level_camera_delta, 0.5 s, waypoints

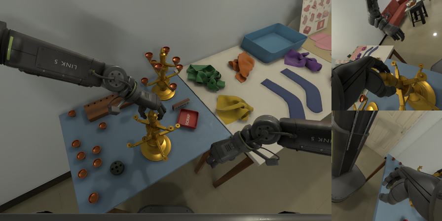R 181 548 166, 0 100 0, -97 0 -26, 20, tips 13 23 105, 20 56 105, 5 56 106, -8 34 55, -18 33 50. L -48 462 302, 0 100 0, -100 0 -3, 36, tips 13 -14 104, 20 -63 105, 5 -63 105, -8 -34 55, -18 -33 50. Base. Head 0 54. Camera 730, 0 81 58, 100 0 0

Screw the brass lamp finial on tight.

R500500500500500500501t500500500i500500500m500500500r500500500l500500500 L500499500500500500489t500496500i500509501m501506500r500500500l500500500 B500500500 E501500
